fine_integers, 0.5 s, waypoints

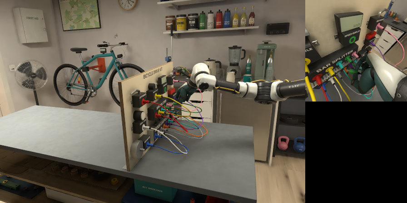R 471 -643 207, 43 12 -89, 4 -99 -11, 2, tips 18 34 107, 20 55 109, 6 45 63, -10 43 56, -22 42 51. Base. Camera 672 433 560, -7 -96 -29, -99 8 -5
47099,-64272,20661,-29459,-176,-6779,151,1770,3359,10686,1997,5506,10943,613,4513,6255,-1000,4310,5583,-2160,4159,5069,0,0,0

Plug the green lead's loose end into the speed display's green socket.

45287,-66080,23732,-31287,4581,-8157,0,1830,4067,10280,2048,4598,10410,613,4437,6327,-1012,4337,5564,-2122,4158,5068,22,-8,6
